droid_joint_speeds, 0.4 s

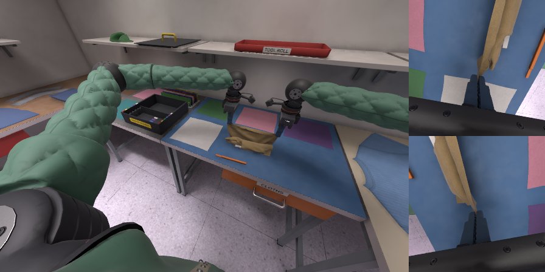R joints 94 38 -92 109 92 -89 -17, 730 -82 869, 0 0 -100, 100 -3 0, 2. L joints 97 44 -96 110 94 -87 -26, 735 156 870, 0 0 -100, -100 3 0, 2. Torso joints 515. Base. Camera 141 35 1282, 69 31 -66, 41 -91 0

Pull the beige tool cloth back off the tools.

[0.02, -0.01, -0.01, -0.02, 0.01, 0.00, -0.01, 1.00, 0.00, 0.00, 0.00, -0.02, 0.01, -0.01, -0.01, 1.00, 0.002, 0.000, 0.000, 0.000]
